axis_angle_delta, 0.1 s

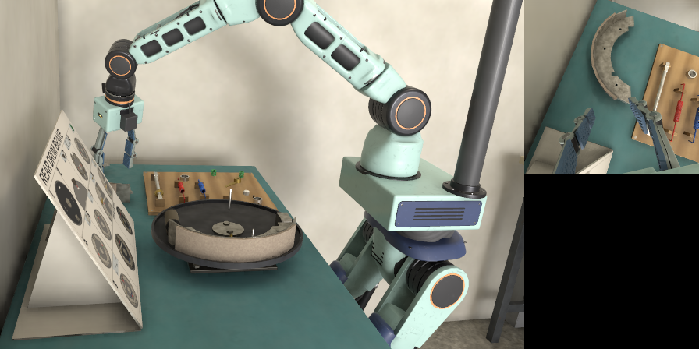R 642 -216 102, 7 -32 -94, -82 -55 13, 70. Base. Camera 631 1041 514, -26 -91 -32, -96 25 9

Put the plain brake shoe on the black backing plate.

position: 2.9 -4.5 -1.1; rotation: -0.24 -0.64 -0.73 8.2
base: 0.0 0.0 0.0
